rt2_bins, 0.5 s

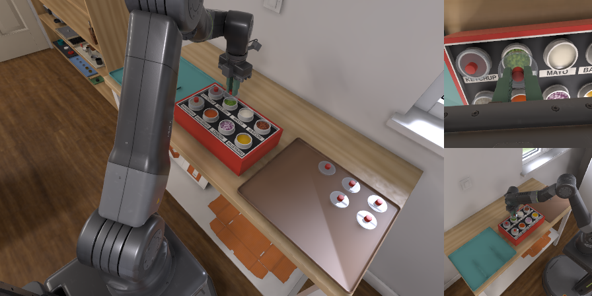R 607 246 150, 0 -1 -100, 0 -100 1, 16. Base. Camera 58 -218 689, 48 42 -77, 72 -69 7

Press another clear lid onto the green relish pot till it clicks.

0 128 130 124 128 128 128 236 128 128 128
